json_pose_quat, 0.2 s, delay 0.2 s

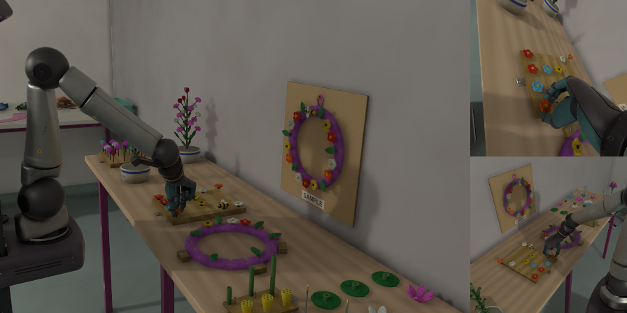R 423 -60 42, 0 0 -100, 73 68 0, 24, tips 14 27 125, 24 67 125, 6 65 125, -10 40 63, -21 40 56. Base. Camera -92 -1206 557, 51 82 -26, 85 -52 3
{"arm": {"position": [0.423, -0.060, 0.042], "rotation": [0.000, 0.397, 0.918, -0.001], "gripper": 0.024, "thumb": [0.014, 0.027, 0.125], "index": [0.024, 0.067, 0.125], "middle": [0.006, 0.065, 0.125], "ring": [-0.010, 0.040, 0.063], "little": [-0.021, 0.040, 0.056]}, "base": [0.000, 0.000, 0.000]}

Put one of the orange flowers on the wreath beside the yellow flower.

{"arm": {"position": [0.427, -0.082, 0.083], "rotation": [0.001, 0.318, 0.948, -0.002], "gripper": 0.010, "thumb": [0.016, 0.042, 0.121], "index": [0.023, 0.059, 0.123], "middle": [0.006, 0.060, 0.123], "ring": [-0.009, 0.040, 0.059], "little": [-0.021, 0.040, 0.053]}}
